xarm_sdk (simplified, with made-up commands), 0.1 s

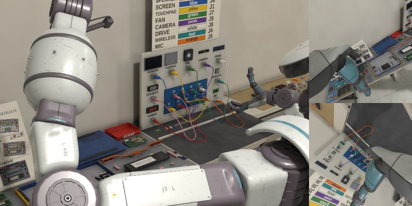R 800 -487 232, 88 19 43, 44 -1 -90, 119, tips 21 -45 130, 29 160 130, 6 160 131. L 608 460 483, 0 0 -100, -100 0 0, 119, tips 21 14 152, 30 -130 154, 6 -130 154. Base. Camera -397 959 887, 72 -58 -38, -63 -78 1
right.set_servo_cartesian([799.5, -487.2, 231.6, -64.6, -5.1, -80.5])
right.set_gripper_position(850)
right.move_thumb(21.5, -44.8, 130.2)
right.move_index(29.5, 159.6, 130.3)
right.move_middle(5.8, 160.0, 131.1)
left.set_servo_cartesian([608.4, 460.2, 482.6, -180.0, 0.0, -90.0])
left.set_gripper_position(850)
left.move_thumb(21.5, 13.7, 151.9)
left.move_index(29.9, -129.7, 153.6)
left.move_middle(5.8, -130.2, 154.5)
base.move(0.0, 0.0, 0.0)

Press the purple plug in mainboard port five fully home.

right.set_servo_cartesian([776.0, -485.6, 255.9, -67.0, -9.0, -80.2])
right.move_thumb(21.7, -44.7, 130.4)
right.move_index(29.6, 159.6, 130.3)
left.set_servo_cartesian([608.9, 460.7, 482.2, -180.0, 0.0, -90.0])
base.move(-0.1, -0.1, 0.0)
